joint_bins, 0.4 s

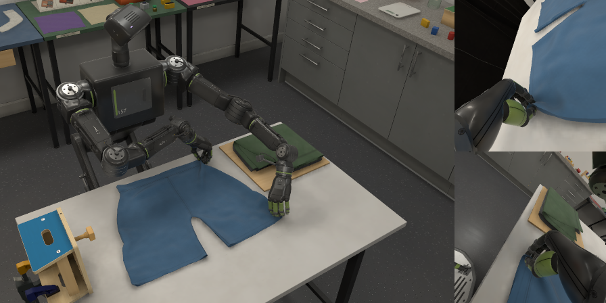R joints 71 -3 -92 102 59 -60 22, 274 204 18, -1 -4 -100, 7 100 -4, 0, tips 16 46 121, 20 60 126, 4 56 125, -13 53 122, -28 55 109. L joints 70 29 -56 34 91 -60 -69, 685 288 17, 18 7 -98, -54 84 -4, 0, tips 17 -44 122, 21 -58 126, 4 -55 125, -12 -52 122, -28 -54 109. Torso joints 318. Base. Camera 1635 -645 1315, -64 46 -62, 56 83 5

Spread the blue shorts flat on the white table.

128 131 130 133 127 130 129 0 128 128 128 128 128 128 128 128 128 128 127 128 128 127 128 132 133 118 137 134 129 136 0 128 128 128 128 128 128 128 128 128 128 128 128 129 129 128 128 128 128 128
